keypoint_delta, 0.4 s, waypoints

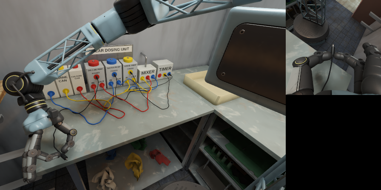R -260 462 271, 49 73 -48, -53 -19 -83, 5, tips 0 -17 158, 30 98 175, 0 11 161, -30 96 176. Camera 1332, 4 56 83, 100 -7 0

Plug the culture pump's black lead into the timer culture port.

R569480507525498544542499547t500525481i500497501m500464470r500499500
